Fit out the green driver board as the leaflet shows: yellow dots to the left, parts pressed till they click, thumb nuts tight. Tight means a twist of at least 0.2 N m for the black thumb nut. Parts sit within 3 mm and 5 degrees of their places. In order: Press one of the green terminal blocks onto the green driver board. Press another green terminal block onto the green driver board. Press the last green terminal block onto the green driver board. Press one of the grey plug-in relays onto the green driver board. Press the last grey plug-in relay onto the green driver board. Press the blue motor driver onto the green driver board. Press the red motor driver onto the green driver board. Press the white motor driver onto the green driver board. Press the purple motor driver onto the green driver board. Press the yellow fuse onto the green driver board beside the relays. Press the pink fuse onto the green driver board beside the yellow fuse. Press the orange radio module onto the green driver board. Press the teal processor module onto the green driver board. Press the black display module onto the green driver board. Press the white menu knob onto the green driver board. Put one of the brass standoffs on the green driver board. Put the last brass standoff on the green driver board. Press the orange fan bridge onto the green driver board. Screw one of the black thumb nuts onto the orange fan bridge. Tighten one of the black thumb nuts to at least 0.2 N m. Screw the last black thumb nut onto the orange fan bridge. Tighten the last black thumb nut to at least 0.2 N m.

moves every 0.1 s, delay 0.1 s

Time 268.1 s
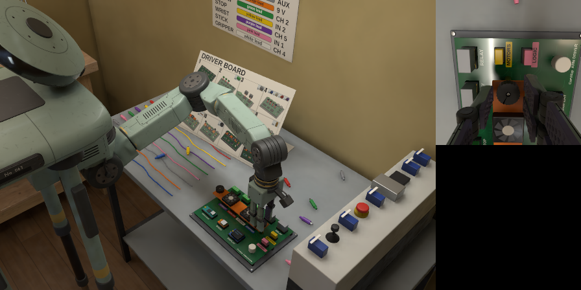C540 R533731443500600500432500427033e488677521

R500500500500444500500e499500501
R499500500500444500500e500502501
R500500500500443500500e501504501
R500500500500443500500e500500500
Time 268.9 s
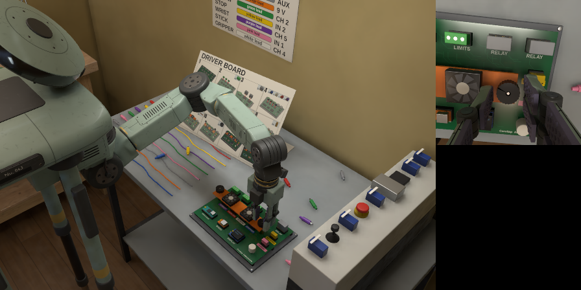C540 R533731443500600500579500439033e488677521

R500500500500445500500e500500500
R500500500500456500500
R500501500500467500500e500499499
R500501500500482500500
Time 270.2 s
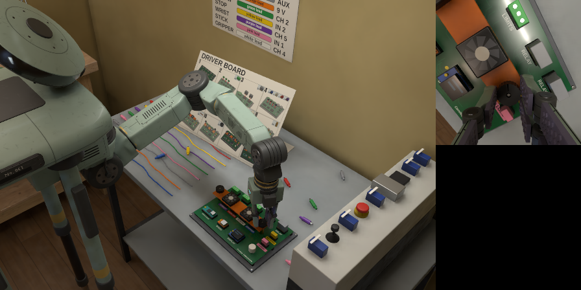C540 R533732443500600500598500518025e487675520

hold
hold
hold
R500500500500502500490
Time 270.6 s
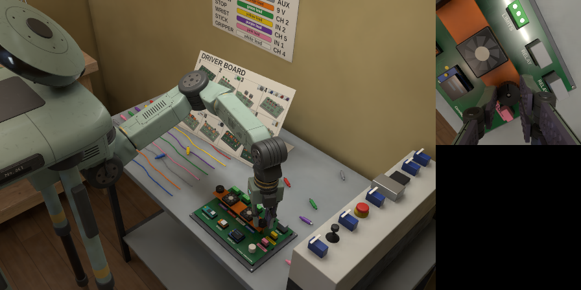C540 R533732443500600500598500518024e487675520

R500500500500510500500
R500500500500522500500
R500500500500536500500
R500500500500546500500
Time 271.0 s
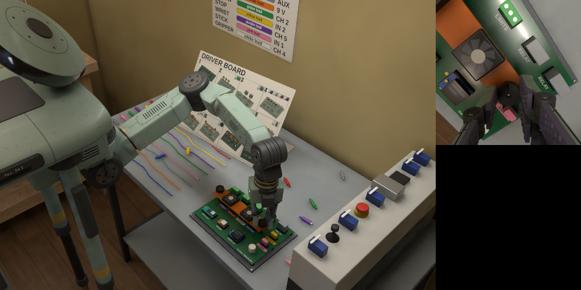C540 R533732443500600500600500502024e488677521

R500500500500551500500
R500500500500551500500e505516502
R500500500500552500500
R500500500500552500500
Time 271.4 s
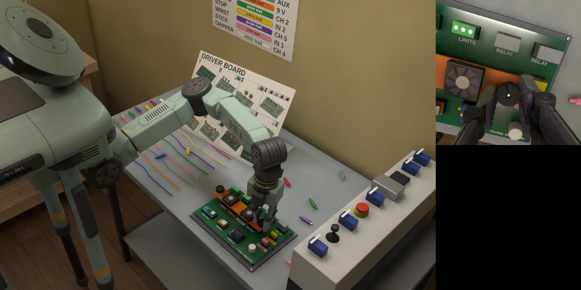C540 R533732443500600500578500437024e490682521

R500500499500553500500
R499500499500553500500
R500500500499553500500e501504500
R500500499499551500500e499500501
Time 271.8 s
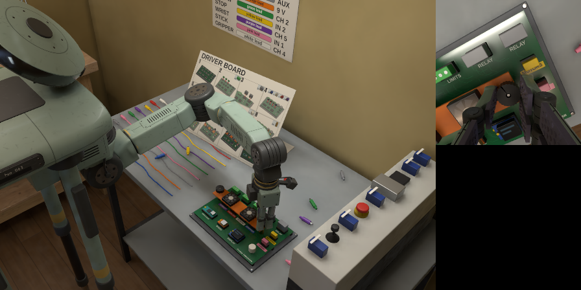C540 R533732443501600501513501401024e491687521

R499500499500553500500
R500500499500553500500
R500500500500552500500e499497500
R499500500500551500500
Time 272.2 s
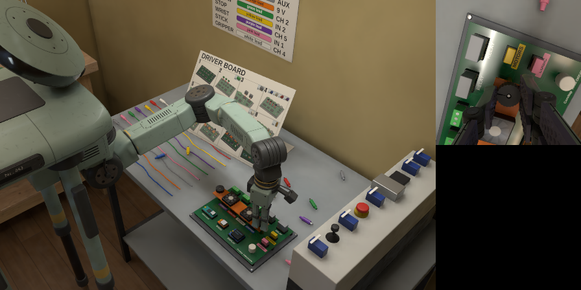C540 R534732443500600500442500418024e492688521

R500500499500542500500
R500501500500531500500
R499501500500517500500
R500500500500507500500
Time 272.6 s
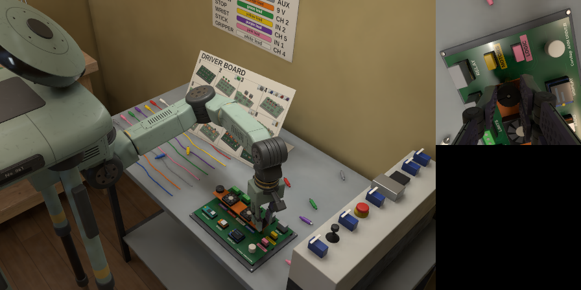C540 R533732443500600500406500465024e492689521

hold
hold
R500500499500501500510
R500500499500501500509
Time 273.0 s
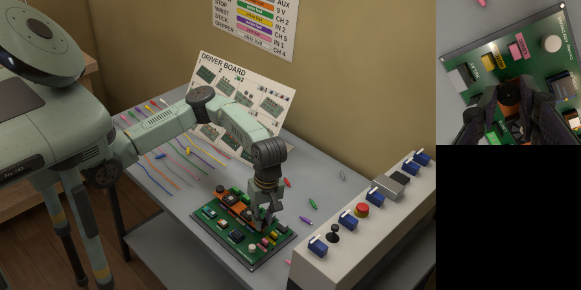C540 R533732443500600500405500470024e492689521

hold
hold
hold
hold
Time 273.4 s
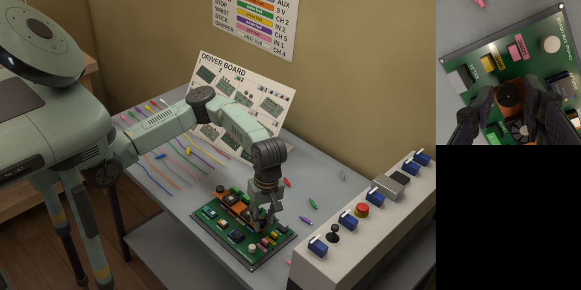C540 R533732443500600500404500471033e492689521

R500492500
R500483500
R500470500
R500461500500500500537
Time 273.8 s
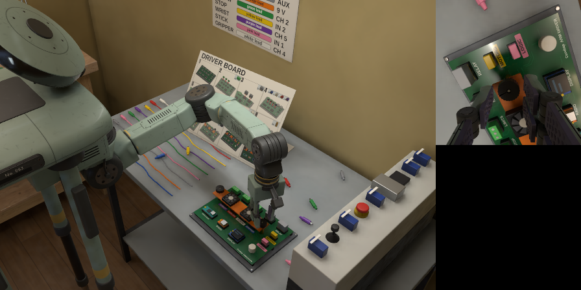C540 R533727443500600500404500471033e492687521

R500456500
R500458500
R500466500
R500478500
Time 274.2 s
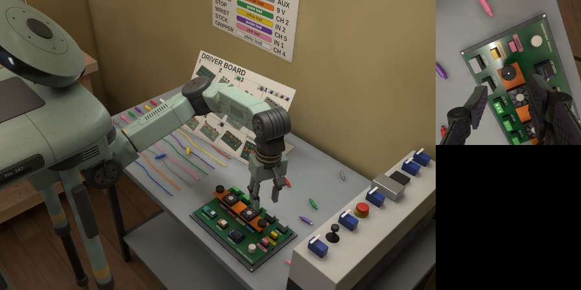C540 R533708443500600500404500471054e490676516

R500489500
hold
hold
hold
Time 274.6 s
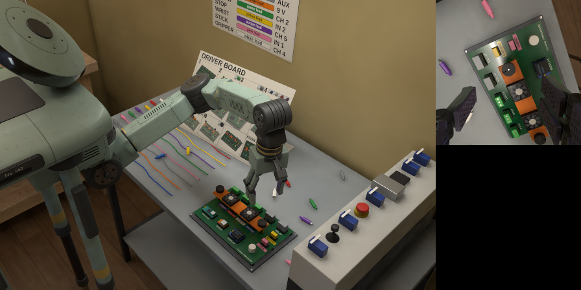C540 R533705443500600500404500471070e490675516

hold
hold
hold
hold
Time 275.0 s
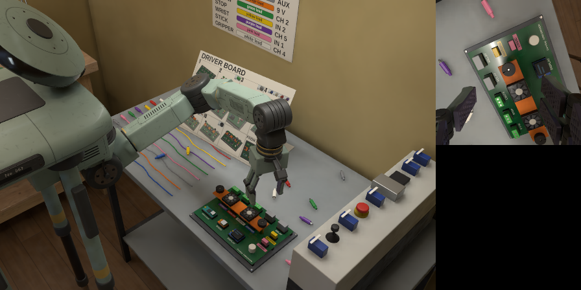C540 R533705443500600500404500471070e490675516

hold
hold
hold
hold
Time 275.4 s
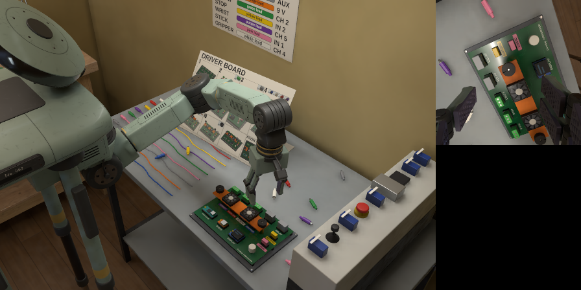C540 R533705443500600500404500471070e490675516

done
